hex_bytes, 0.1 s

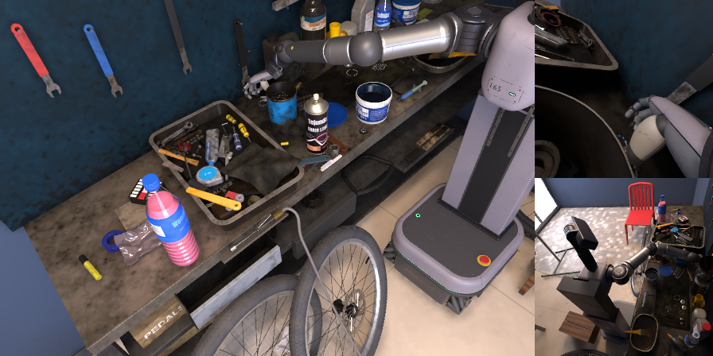R -121 862 1126, -13 94 -31, -94 -1 35, 27, tips 13 12 91, 13 66 91, 5 37 63, -9 34 55. Camera 1683, -7 74 66, 100 10 0

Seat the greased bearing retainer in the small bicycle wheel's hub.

7D97E88267F1823822AC3800800800800800800800800800800800800
